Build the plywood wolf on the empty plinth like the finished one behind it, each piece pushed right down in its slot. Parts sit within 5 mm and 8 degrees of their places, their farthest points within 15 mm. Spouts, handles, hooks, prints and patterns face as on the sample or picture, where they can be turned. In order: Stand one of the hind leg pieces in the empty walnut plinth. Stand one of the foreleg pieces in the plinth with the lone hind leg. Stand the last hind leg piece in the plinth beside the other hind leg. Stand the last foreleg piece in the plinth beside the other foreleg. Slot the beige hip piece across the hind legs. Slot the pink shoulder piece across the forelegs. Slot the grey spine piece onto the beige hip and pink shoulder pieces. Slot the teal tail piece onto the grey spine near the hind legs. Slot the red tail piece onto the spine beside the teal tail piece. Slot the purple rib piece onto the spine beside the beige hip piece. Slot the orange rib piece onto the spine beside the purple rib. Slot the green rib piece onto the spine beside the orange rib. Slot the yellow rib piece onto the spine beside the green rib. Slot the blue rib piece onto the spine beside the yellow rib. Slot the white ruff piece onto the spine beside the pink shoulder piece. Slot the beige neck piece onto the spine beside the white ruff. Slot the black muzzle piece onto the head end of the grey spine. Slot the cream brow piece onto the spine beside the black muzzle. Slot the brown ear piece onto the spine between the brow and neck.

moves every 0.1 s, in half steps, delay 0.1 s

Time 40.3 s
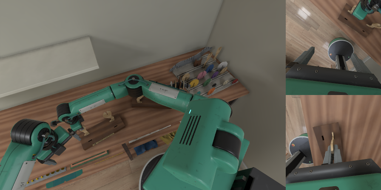C556 R399714331500600500447500585005e486654367 L418656285500600500561500579110e407621196

R504502500500500500510
R504500500500500500509
hold
hold
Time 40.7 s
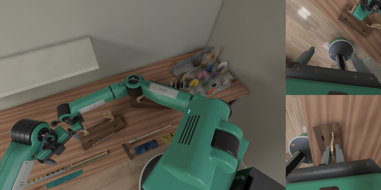C556 R399715331500600500447500585014e486655367 L417656285501600500561500579110e407622196

R504492500
R503478501
R504460503
R507440505500502500500
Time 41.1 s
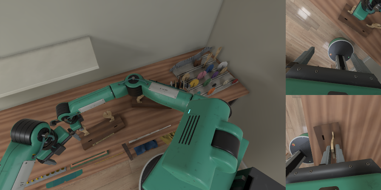C556 R399712331500600500447500585014e486654367 L417656285500600500561500579110e407621196

R517428511500506500508
R541434526500514500500
R565444542500524500500
R581458554500530500500
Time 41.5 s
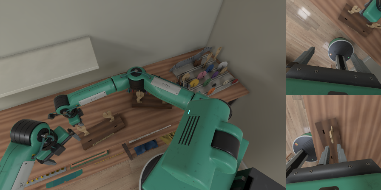C556 R405698335500600500454500589022e489646373 L417656285501600500561500579110e407621196

R587470558499532498500
R590480559499532498500
R591484560499532498500
R594486561499534498500
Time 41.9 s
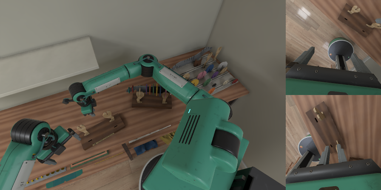C556 R423692348500600500476500597022e503643392 L418656285501600500561500579110e407621196

R594488561499534498500
R592490562499534498500
R592490562499534498500
R591492560501534497500e587494549
